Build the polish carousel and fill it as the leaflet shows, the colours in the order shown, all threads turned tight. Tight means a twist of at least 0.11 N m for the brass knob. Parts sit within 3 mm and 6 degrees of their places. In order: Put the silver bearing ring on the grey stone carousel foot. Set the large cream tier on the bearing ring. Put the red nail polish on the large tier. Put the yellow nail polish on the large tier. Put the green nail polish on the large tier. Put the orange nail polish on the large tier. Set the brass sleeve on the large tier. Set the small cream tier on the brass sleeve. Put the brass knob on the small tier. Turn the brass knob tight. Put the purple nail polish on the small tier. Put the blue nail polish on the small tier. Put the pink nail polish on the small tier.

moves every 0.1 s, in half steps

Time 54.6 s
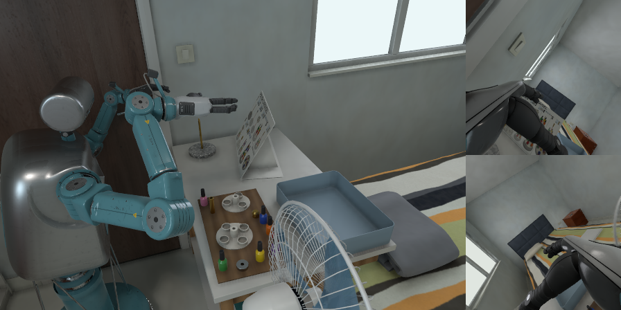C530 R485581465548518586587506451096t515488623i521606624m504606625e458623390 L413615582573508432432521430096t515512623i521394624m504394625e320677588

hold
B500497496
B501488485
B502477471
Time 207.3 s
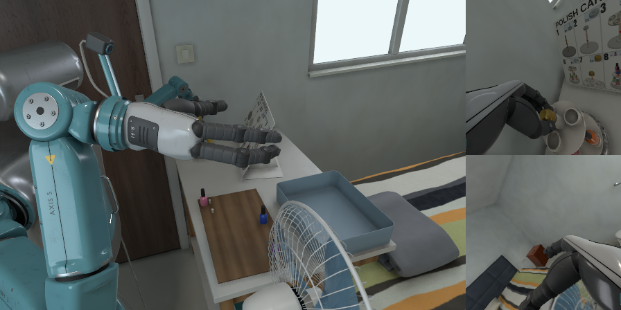C530 R502543340584518550550506414096t515488623i521606624m504606625e448600307 L452654608501600503458503409021t516471624i524435626m506435625e388627540

L500500500500592500500t500494498m500503499
L500500500500586500500t500495499i499504499m500502499
L500500500500582500500t500497499i500502499m500501499
L500500500498580500500t500499500i500501500m500501500
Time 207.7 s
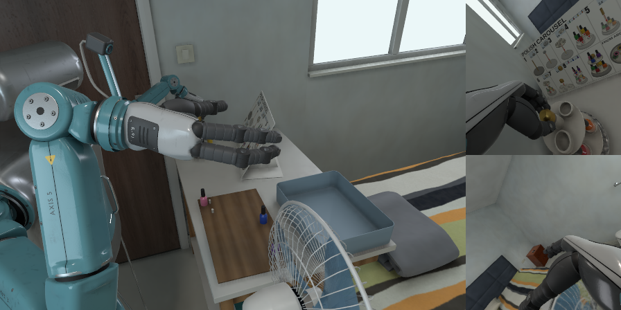C530 R502543340584518550550506414096t515488623i521606624m504606625e448600307 L452654608503600502409503458022t515472624i524435625m506435625e387622542

L500500500500556500500t500501500i500499500m500499500e536460513
L500500500500496500500i500498500m500498500e508516492
L500500498500446500500t500502500i500498500m500498500
L498498500500422500500t500502500i500497500m500497500
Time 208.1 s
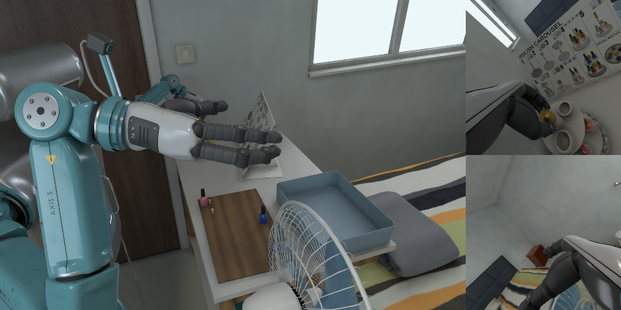C530 R502543340585518550550506414096t515488623i521606624m504606625e448600307 L452654608503600501410503456026t515473624i524433625m506433625e390622542

L500498500502416500500
L502500498502414500500
L502502498500408500500i500499500
L502500500500400498500
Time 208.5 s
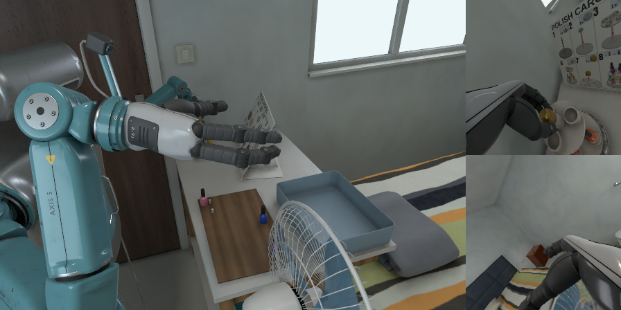C530 R502543340585518550550506414096t515488623i521606624m504606625e448600307 L452654608501600503462503408029t515475624i524431626m506431625e389629539

L502500500500394498500
L502500500500392500500
L502498500500396500500t500497500i500504500m500503500
L502498500500410500500t500495500i500506500m500504500
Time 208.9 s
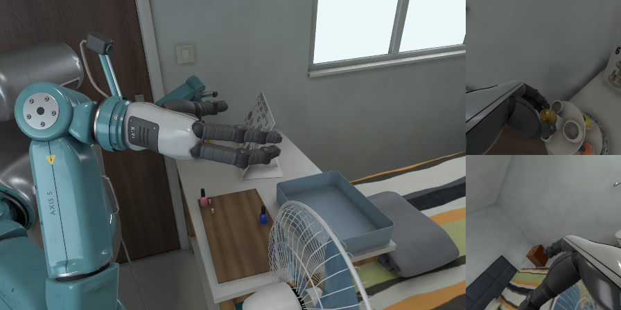C530 R502543340585518550550506414096t515488623i521606624m504606625e448600307 L453654608499600503527503404028t515474624i524431626m506432625e404625538

L502500502500424502500t500496500m500504500
L500500500500446502500t500497499i499502499m500501499
L500500498500498500500t501492498i499502499m500502499
L500500498500546500500t502488497i499505498m500504498e448546505
